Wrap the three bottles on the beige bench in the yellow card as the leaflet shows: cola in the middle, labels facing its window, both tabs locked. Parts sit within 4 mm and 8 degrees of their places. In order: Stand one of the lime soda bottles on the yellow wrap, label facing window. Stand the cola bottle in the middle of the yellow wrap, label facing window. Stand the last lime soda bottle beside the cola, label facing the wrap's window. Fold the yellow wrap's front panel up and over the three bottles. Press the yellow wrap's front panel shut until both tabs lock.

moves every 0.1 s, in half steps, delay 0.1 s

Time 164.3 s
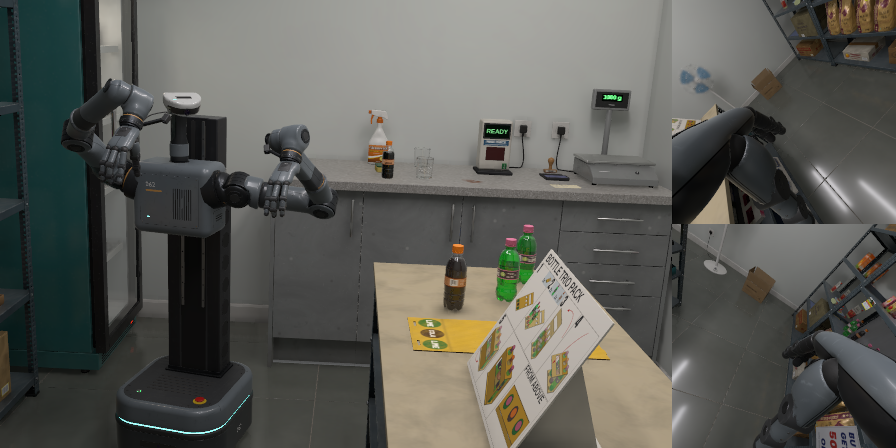C514 R363599766500600500474500403096t517487622i529606624m506607625r482607621e306584844 L466623789500600500525500597096t517513622i529394623m506393625r482393621e498636873

hold
R500496500 L500496500
R500486500e500486500 L500486500e500486500
R500474500e498472500 L500472500e500474500
R500462502e498460500 L498462502e500462502
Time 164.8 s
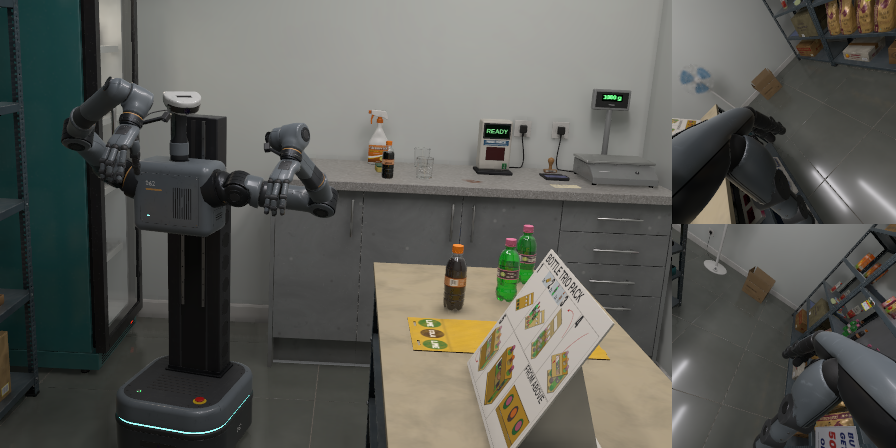C514 R363597765500600500474500403096t517487622i529606624m506607625r482607621e306583844 L466621789500600500525500597096t517513622i529394623m506393625r482393621e498634873

R500452502e502456500 L498452502e500454500
R500442500e506452503 L500444500e500448496
R500448500e504454502 L500448500e500452496
R500456500e500458500 L500456500e500458498
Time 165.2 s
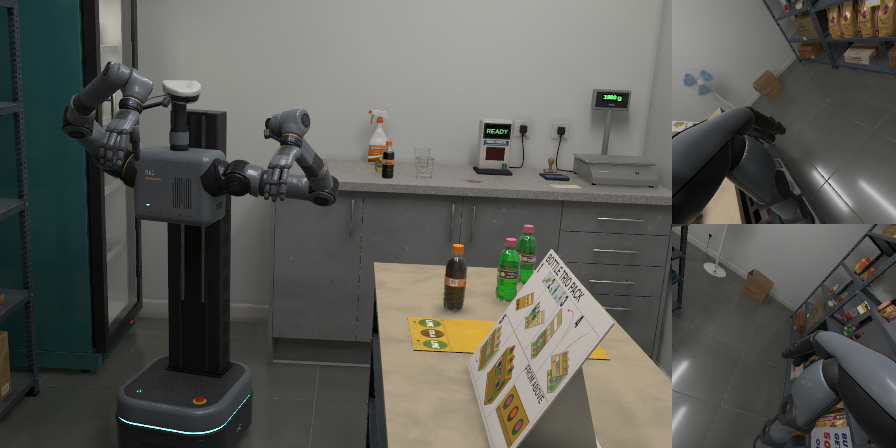C514 R363586766500600500474500403096t517487622i529606624m506607625r482607621e306573844 L466610789500600500525500597096t517513622i529394623m506393625r482393621e498625872

R498460500e498458500 L500460500e500460500
R498460500e498458500 L500460500e500458502
R500456502e500458500 L500456500e500456500
R500456502e500458500 L500456502e500458500
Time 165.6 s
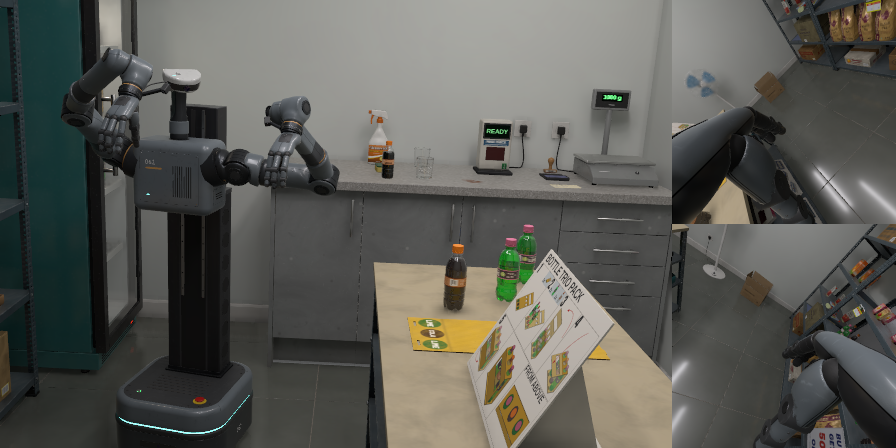C514 R363577766500600500474500403096t517487622i529606624m506607625r482607621e306564844 L466601789500600500525500597096t517513622i529394623m506393625r482393621e498616872

R500460500e500458500 L500460502e500460500
R500460500e500458500 L500460500e500460502
R500458500e500458500 L500458500e500458500
R500458500e500458500 L500458500e500458500
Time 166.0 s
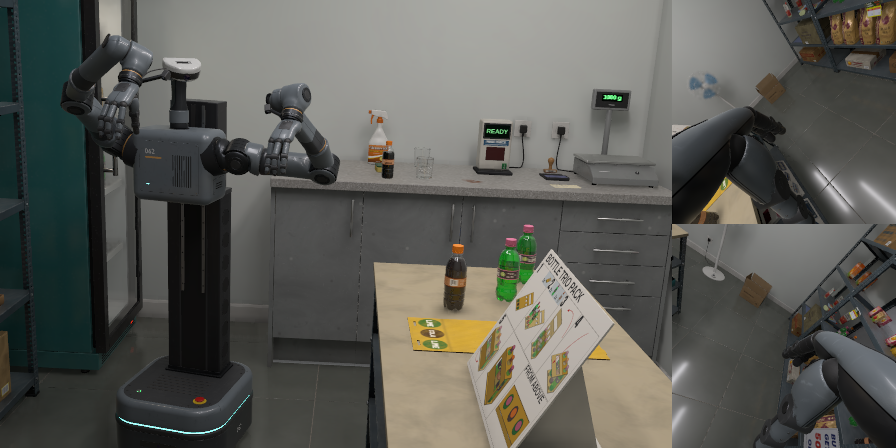C514 R363568766500600500474500403096t517487622i529606624m506607625r482607621e306555844 L466592789500600500525500597096t517513622i529394623m506393625r482393621e498606872

R500462500e498460500 L500462500e500460502
R500472500e494464497 L500472500e499466506
R498486500e494480497 L500486500
hold
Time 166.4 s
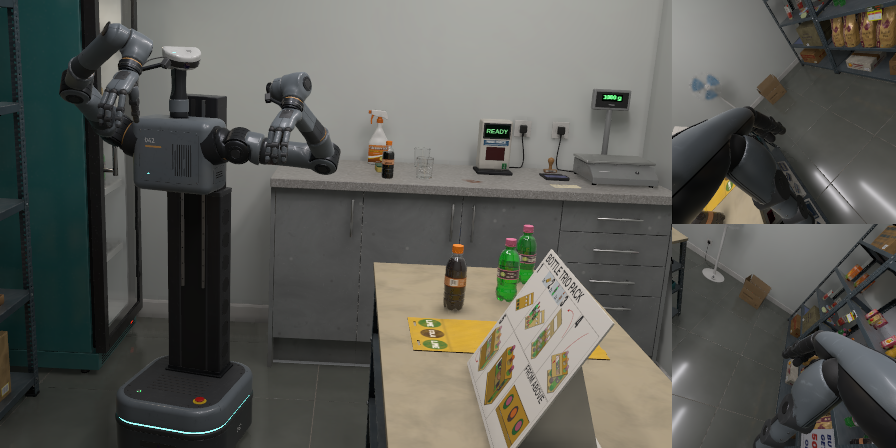C514 R363561766500600500474500403096t517487622i529606624m506607625r482607621e306546844 L466585789500600500525500597096t517513622i529394623m506393625r482393621e498598873

R500500500
hold
hold
hold
B502500501
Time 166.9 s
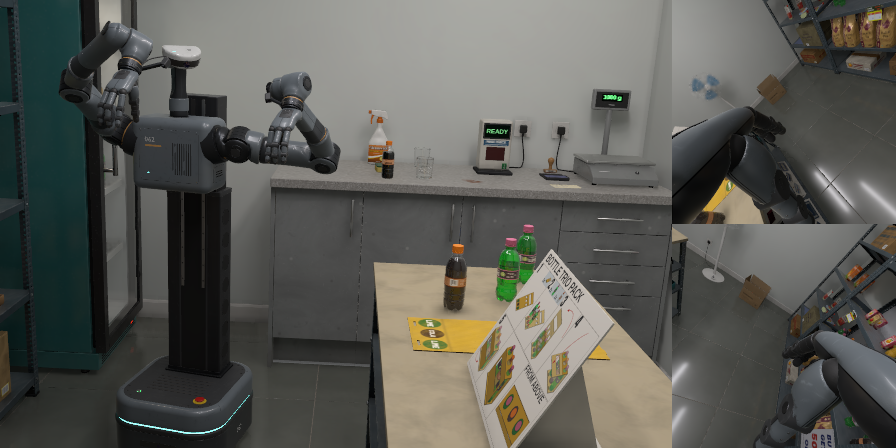C514 R363561766500600500474500403096t517487622i529606623m506607625r482607621e306545844 L466585789500600500525500597096t517513622i529394623m506393625r482393621e498597873

B505500504
B511500508
B517500513
B523500517
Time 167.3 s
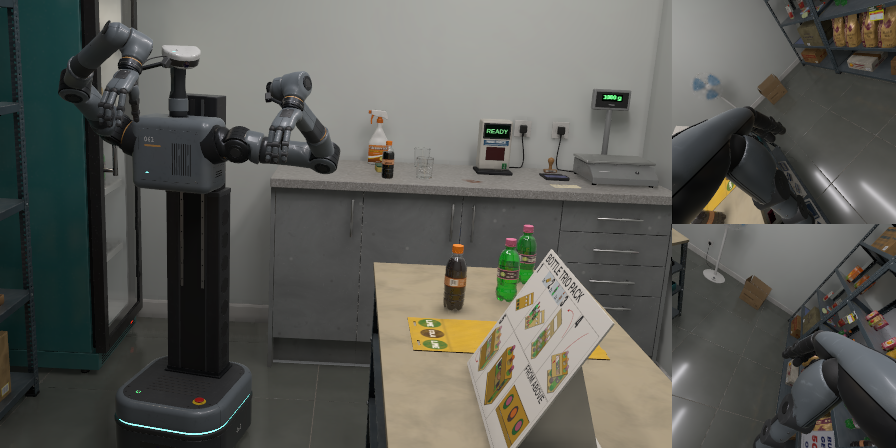C514 R364561764500600500475500403096t517487622i529606624m506607625r482607621e306545841 L467585788500600500524500597096t517513622i529394623m506393625r482393621e498597872

B528501521
L500500498 B533501525
R502500498 B538501527
B543501529
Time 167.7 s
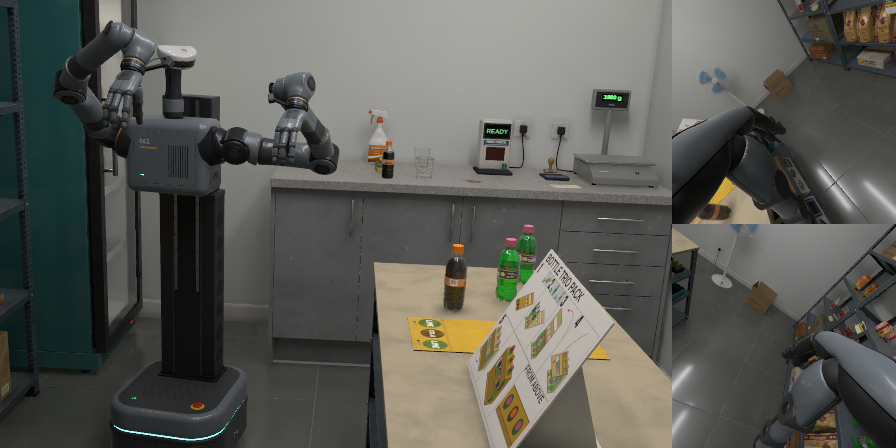C514 R370561752500600500481500402096t517487622i529606624m506607625r482607621e307545825 L472585782500600500518500598096t517513622i529394623m506393625r482393621e497597868

B548501534
B553502538
B556502541
B560502542
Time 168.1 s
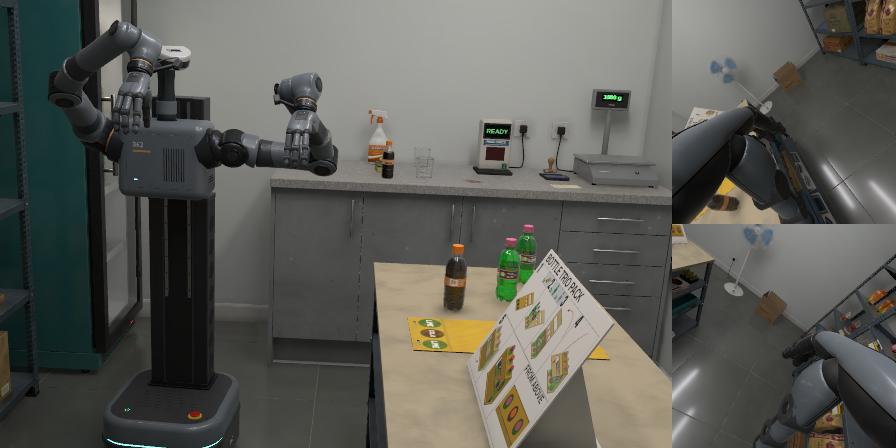C514 R382561732500600500491500400096t517487622i529606623m506607625r482607621e312545799 L480585772500600500508500600096t517513622i529394623m506393625r482393621e497597860

L502500502 B563503544
B566503547
B568503548
B570503548
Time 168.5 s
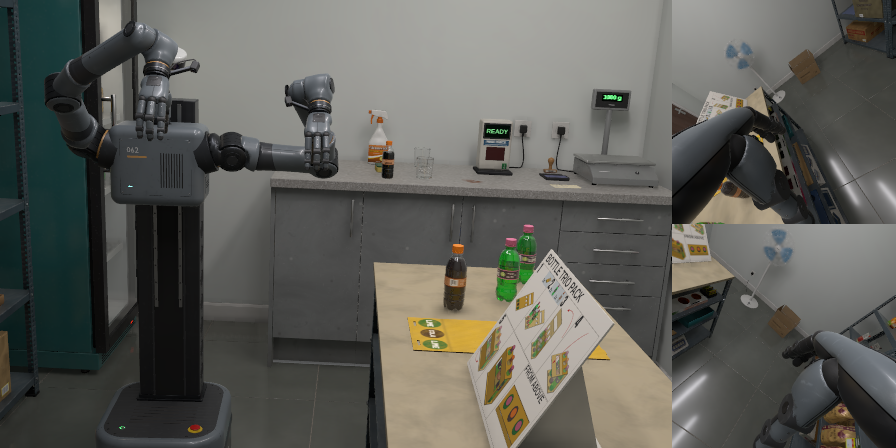C514 R401561708500600500505500400096t517487622i529606624m506607625r482607621e323545765 L492585762500600500494500600096t517513622i529394623m506393625r482393621e497598851

B572504551
R502500500 B574504552
B575504552
B575504552
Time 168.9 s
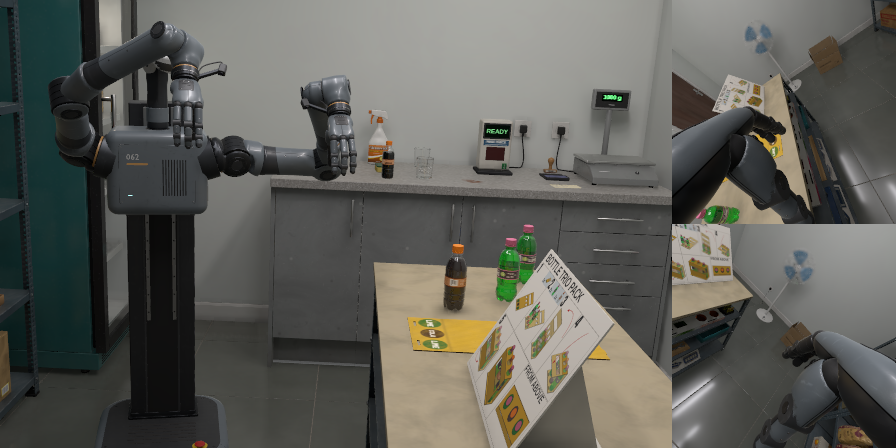C514 R427561683500600500520500402096t517487622i529606623m506607625r482607621e341545728 L508585750500600500479500598096t517513622i529394623m506393625r482393621e500598839

B574504552
B574504551
B573504550
B572504550
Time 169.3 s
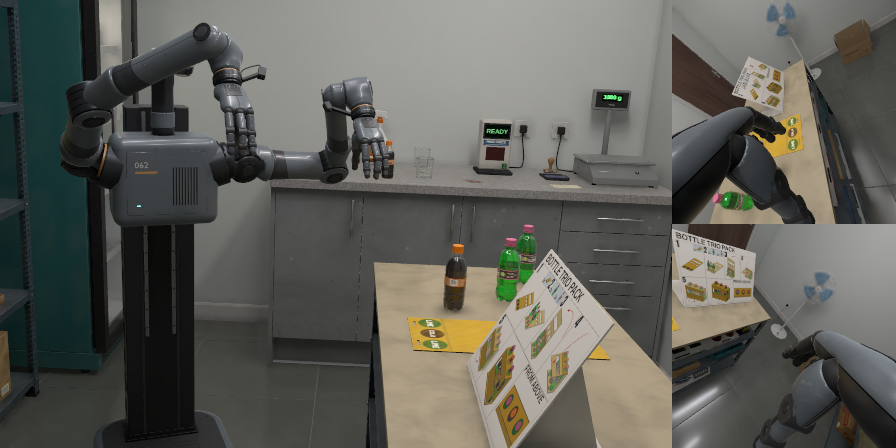C514 R457561662500600500535500406096t517487622i529606623m506607625r482607621e365545693 L527585742500600500464500593096t517513622i529394623m506393625r482393621e504598828

B570503548
B568503547
B565503546
B562503545
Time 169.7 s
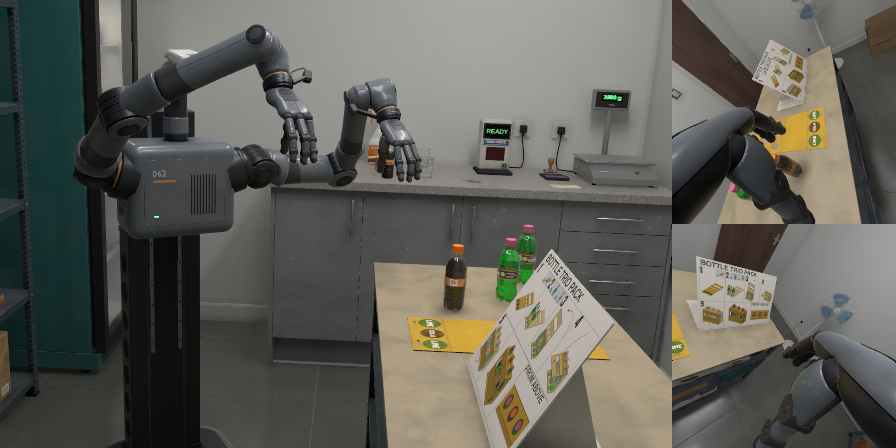C514 R488561647500600500549500413096t517487622i529606623m506607625r482607621e392545663 L546585736500600500450500587096t517513622i529394623m506393625r482393621e510598818

B559503541
L500500502 B555503538
B551502535
B547502530
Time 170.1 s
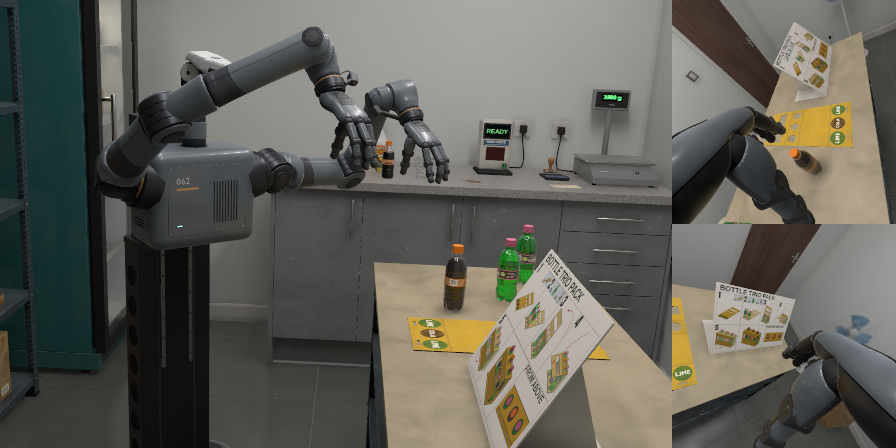C514 R516561639500600500560500420096t517487622i529606623m506607625r482607621e420545642 L562585734500600500439500579096t517513622i529394623m506393625r482393621e515598811

R496498502 B542502528
B537501526
B532501521
L498498502 B527501517
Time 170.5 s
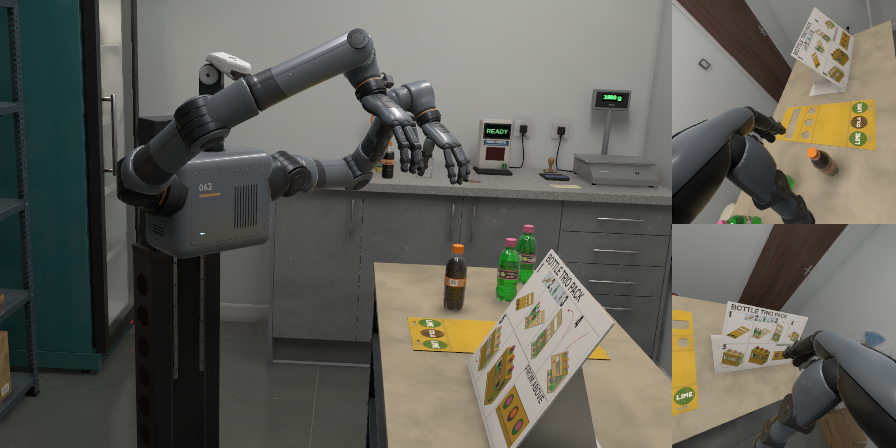C514 R537561634500600500567500426096t517487622i529606623m506607625r482607621e440545629 L574585733500600500432500574096t517513622i529394623m506393625r482393621e520598806

R496498500 L498498498 B522501514
B516501509
B510501506
B505501504
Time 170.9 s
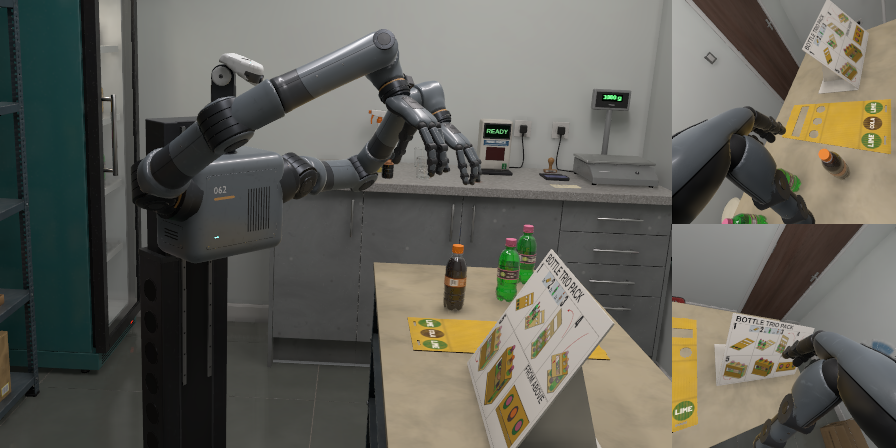C514 R548561632500600500570500429096t517487622i529606623m506607625r482607621e451545623 L580585733500600500429500570096t517513622i529394623m506393625r482393621e524597803

L496498504 B503501507
B505501516
B510501529
R506502503 L504502502 B515501541
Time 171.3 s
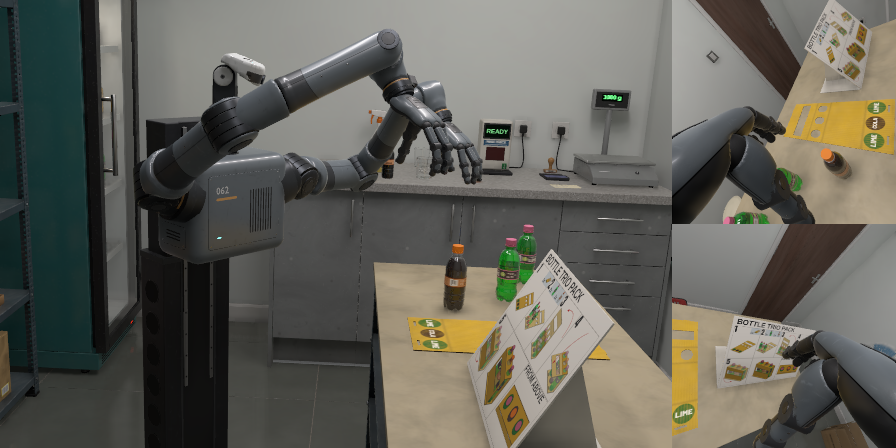C514 R550561633500600500572500430096t517487622i529606623m506607625r482607621e455545622 L581585735500600500428500569096t517513622i529394623m506393625r482393621e523597804

B519501549
B522502556
L500500502 B525502562
B528502567
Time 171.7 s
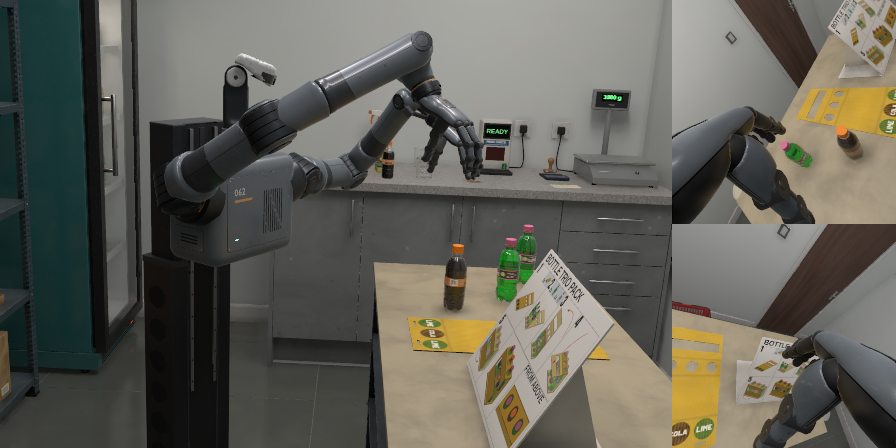C514 R568561648500600500581500442096t517487622i529606623m506607625r482607621e475545622 L583585753500600500418500557096t517513622i529394623m506393625r482393621e515598812

R500500502 B529502570
B530502574
L500500500 B530502575
B528502573
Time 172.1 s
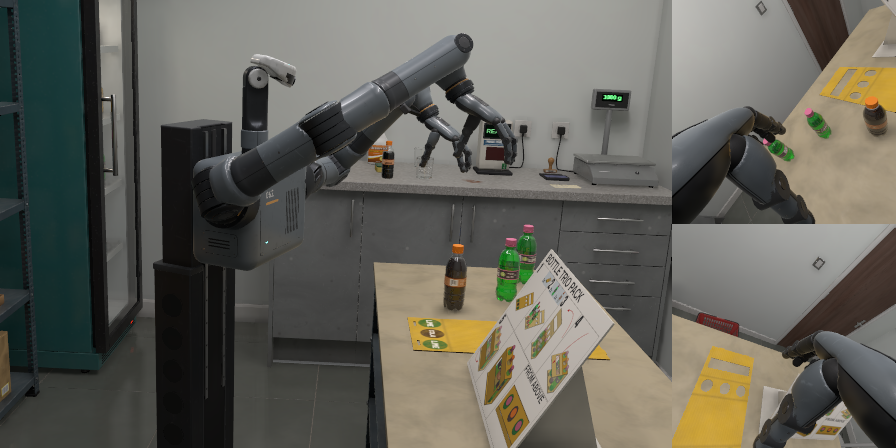C514 R590561672500600500592500461096t517487622i529606623m506607625r482607621e505545626 L581585778500600500407500538096t517513622i529394623m506393625r482393621e502598821

B526502569
B524502562
B522502554
B518501544
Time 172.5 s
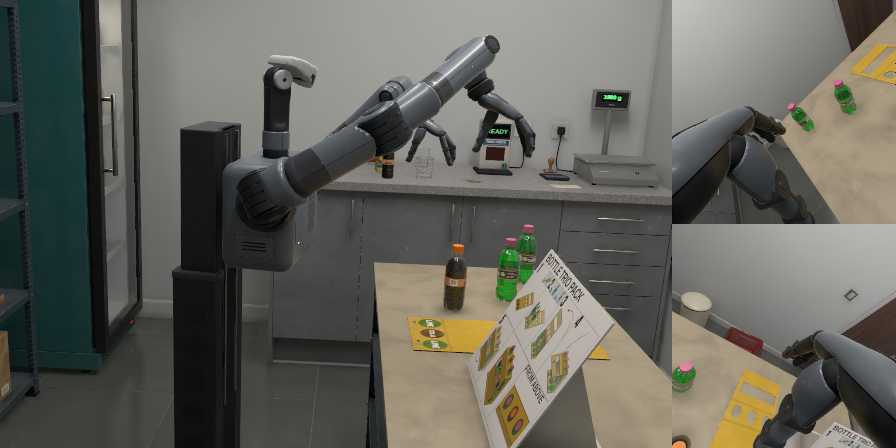C514 R605561701500600500598500482096t517487622i529606623m506607625r482607621e532545637 L573585802500600500401500517096t517513622i529394623m506393625r482393621e487598826

B514501534
R498498496 B509501523
L498498496 B504501513
R496498496
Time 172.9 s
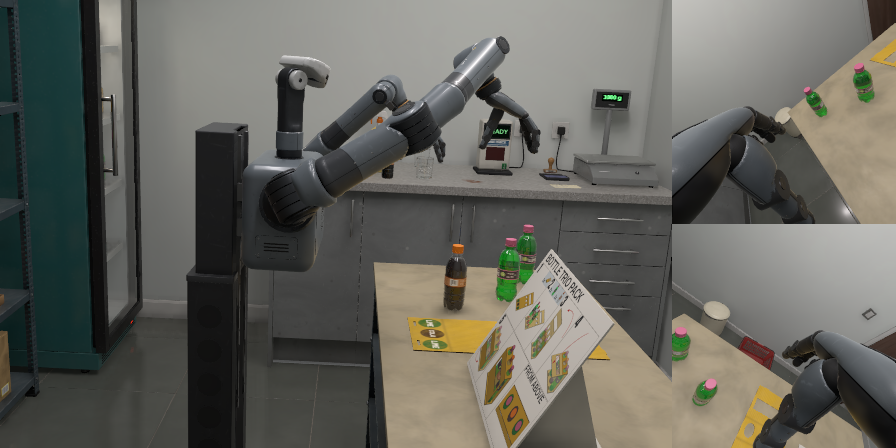C514 R611561716500600500600500493096t517487622i529606623m506607625r482607621e545545645 L569585813500600500400500506096t517513622i529394623m506393625r482393621e480598828

hold
L500498498
hold
hold
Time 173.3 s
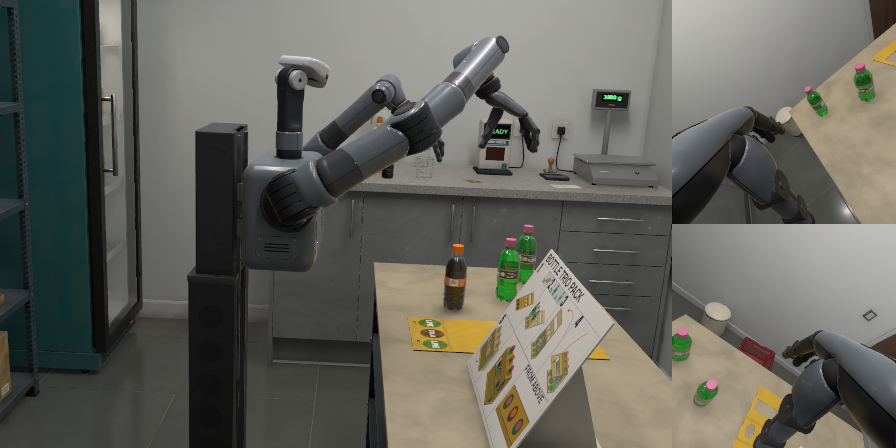C514 R611561716500600500600500493096t517487622i529606623m506607625r482607621e545545645 L568585812500600500400500506096t517513622i529394623m506393625r482393621e480597828

R500500500
hold
hold
hold
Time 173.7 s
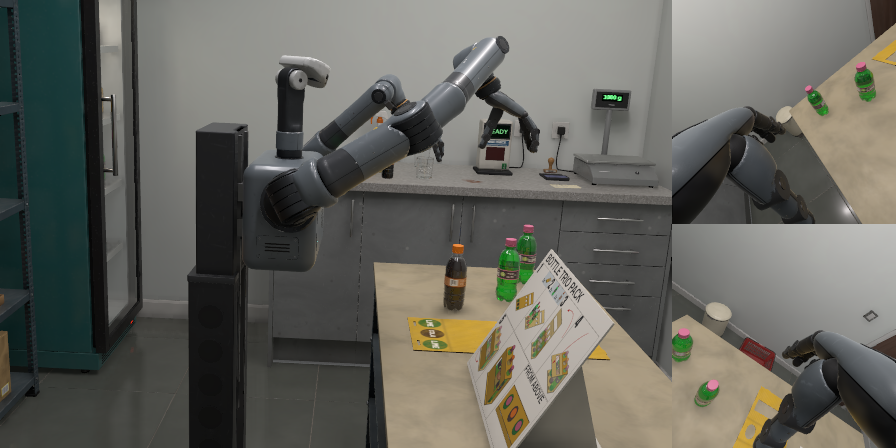C514 R611561716500600500600500493096t517487622i529606623m506607625r482607621e545545645 L568585813500600500400500505096t517513622i529394623m506393625r482393621e479597828

B500500500
hold
Lr501511501
Lr504542495
Lr505563468
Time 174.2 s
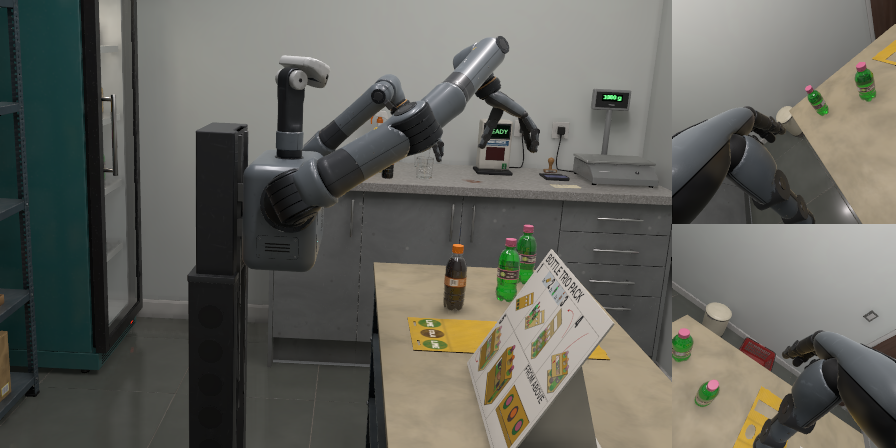C514 R611561717500600500600500494096t517487622i529606623m506607625r482607621e546545645 L568585813500600500400500505096t517513622i529394623m506393625r482396621e479597828

Lr504551450
Lr501523457
hold
Lr500501493
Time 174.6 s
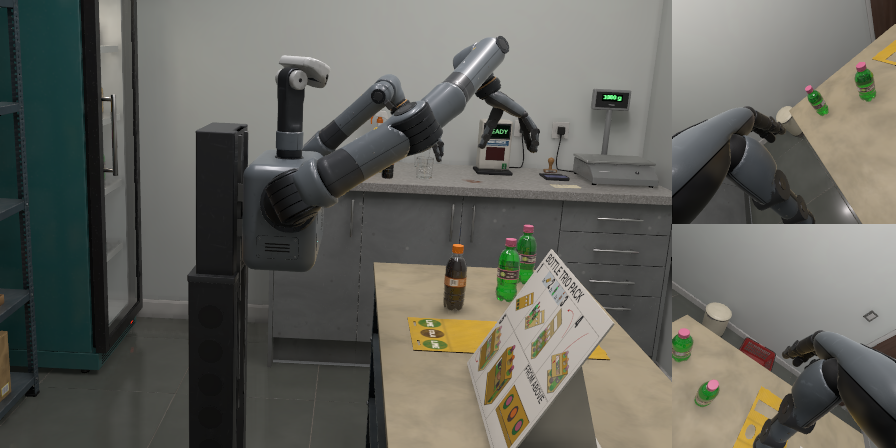C514 R611561716500600500600500494096t517487622i529606623m506607625r482607621e546545645 L568585813500600500400500505096t517513622i529394623m506393625r487461576e479597828

Lr500499496
Rm500498500 Lr500499497
Rm500481499r501490501 Lr500499498
Rm500456486r504458495
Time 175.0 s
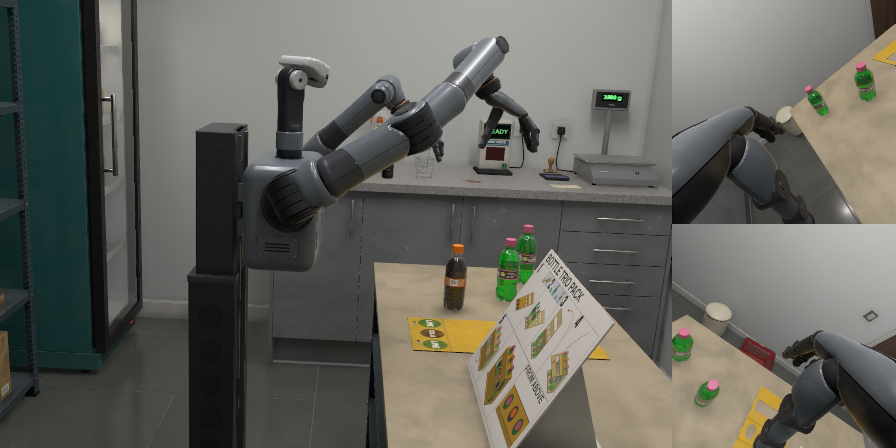C514 R611561716500600500600500494096t517487622i529606623m506607625r482607621e545545645 L568585813500600500400500505096t517513622i529394623m506393625r487460568e479597828

Ri500499500m500445464r505437468
Rm500459458r503450449
Rm500482470r501478455
hold
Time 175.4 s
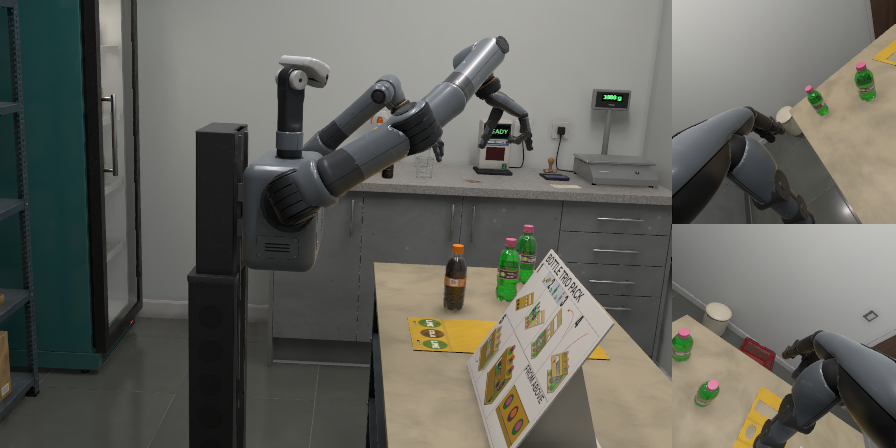C514 R611561716500600500600500493073t517487622i529605624m506548592r487543591e545545645 L568585813500600500400500505096t517513622i529394623m506393625r487460567e479597828

Rm500499494r500500492
Ri500499501m500500495 Lm500501500
R499502490500502500500t500506502i499489502 Lt500494502i499506501m500506500
R496506476500506500500t500511502i498484500 Lt500489502i499511501m500512500
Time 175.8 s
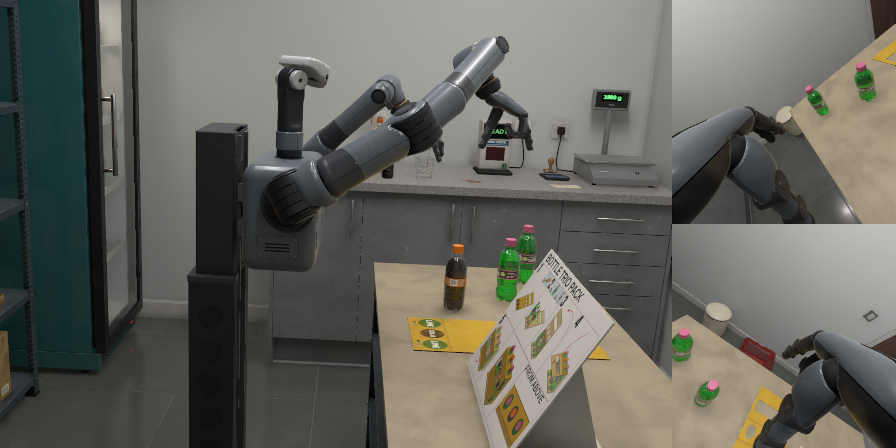C514 R611561716500600500600500493071t517487622i529605624m506544577r487540567e545545645 L568585813500600500400500505096t517513622i529394623m506393625r487460567e479597828

R493512451500510500500t500512501i499487498 Lt500488501i499511501m500512500
R491516429500516500500t500511499i499490492 Lt500488500i499512500m500512500
R488518415500520500500t500510494i499489486 Lt500490500i499512500m500512500
R488520409500520502500t500512487i499489487 Lt500488500i499511500m500512500
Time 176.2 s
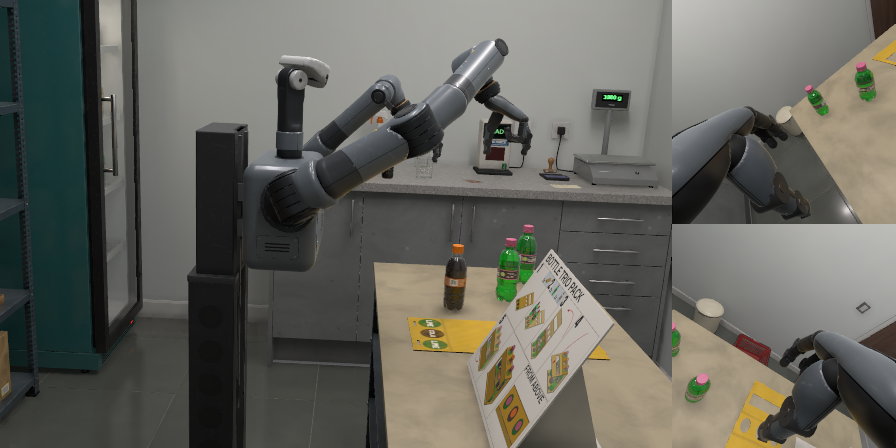C514 R609563707500600500599500486048t517501624i527587622m506544575r487540567e545546636 L568585813500600500400500505075t517499624i528408625m506407625r487460567e479597828

R486520408500520502500t500511485i499490492 Lt500497500i500499500m500501500
R486522408500522502500t500510490i499490498 Lt500488500i500503500m500504500r500500498
R486522408498522500500t500510496i499495500 Lt500499500m500503500r500500499
R488522409498522500500t500510499i499495500 Lt500497500m500505500r500500501
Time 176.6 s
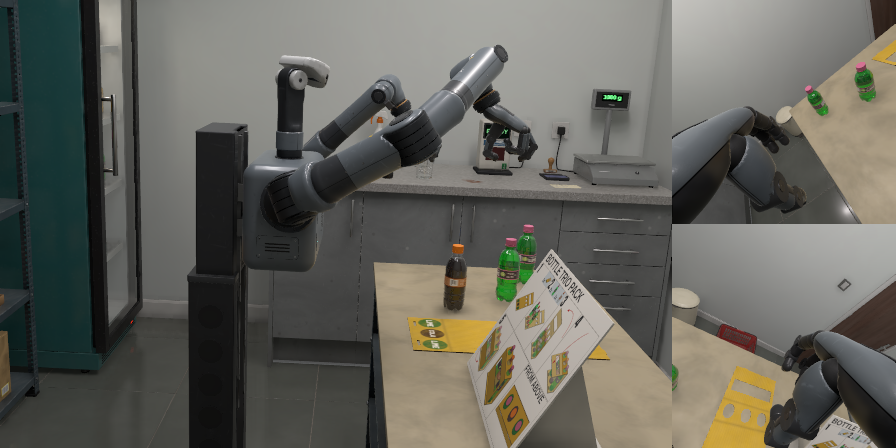C514 R606568687500600501596500471026t517515609i526572609m506544575r487540567e541548620 L568585813500600500400500505058t517490624i527415625m506415625r487460566e479597828

R488520409500522502500t500504499i500496499 Li500501500m500501500r500500501
R487522406500520502500i500497500 Lt501486498i500506499m500506498r500500499
R486522408500520502500t500501500 Lt500499500i500503500m500502500r500499500
R488520409500522500500t500503500 Lt500494500i500505500m500505500r500500499
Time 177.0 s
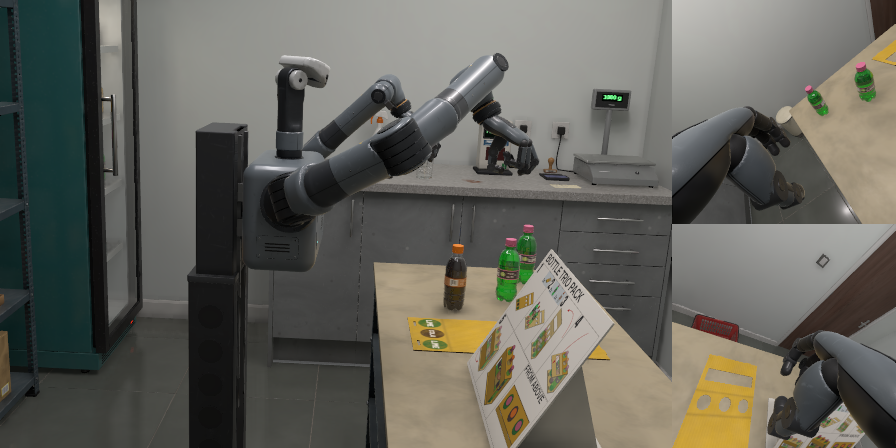C514 R603573668500600500590500456016t517523608i526566609m506544575r487540567e534551606 L568585813500600500400500505047t517484624i527420625m506421624r487460566e479597828

R488520409498522500500t500499500i500499500 Lt499505500i500499500m500499501r500500501
R486522408498522502500t500502499i500496498m500500499r500500499 Li500499500
R486520408500522502500t500502500i500500499m500501500r500500499
R488520409500520500500t500503499i500499499m500500499 Lt500502500
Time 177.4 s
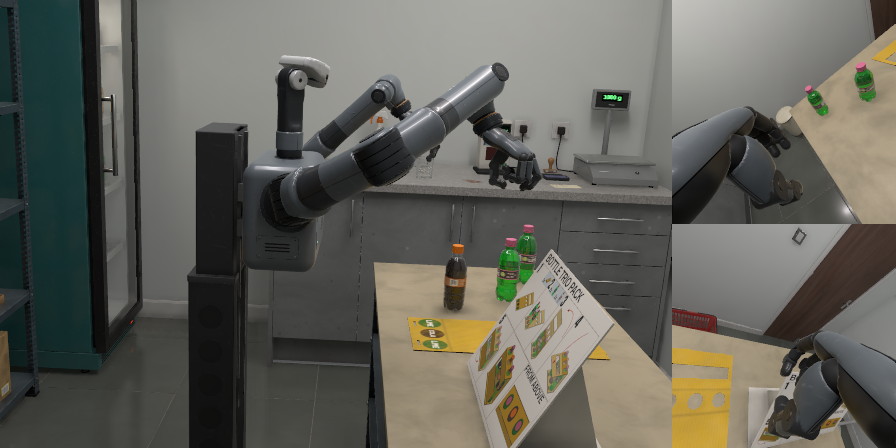C514 R600577648500600500581500442014t517524607i526565609m506544575r487540567e526554595 L568585813500600500400500505044t517483623i526422625m506423625r487460567e479597828

R488520415500520500500t500501500i500502501m500500501r500500501
R487520420500518502500
R492514437498514502500
R496508457498510500500
